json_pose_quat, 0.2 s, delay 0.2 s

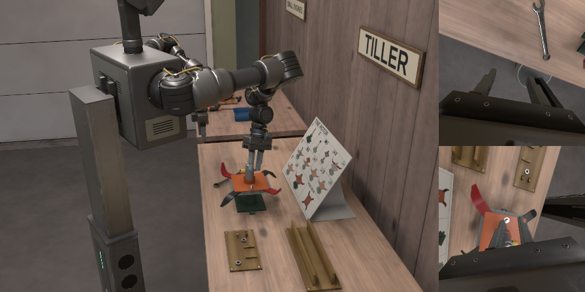R 423 -156 1026, -29 -17 -94, -96 3 29, 25. L 440 260 1017, 0 0 -100, -35 -94 0, 64. Base. Camera -485 -1333 1808, 49 77 -42, 83 -55 -4
{"right": {"position": [0.423, -0.156, 1.026], "rotation": [0.166, 0.695, -0.699, -0.043], "gripper": 0.025}, "left": {"position": [0.440, 0.260, 1.017], "rotation": [0.000, 0.984, -0.180, -0.001], "gripper": 0.064}, "base": [0.000, 0.000, 0.000]}

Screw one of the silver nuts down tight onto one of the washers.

{"right": {"position": [0.380, -0.213, 0.991], "rotation": [0.086, 0.923, -0.369, -0.070]}, "left": {"position": [0.440, 0.260, 1.018]}}
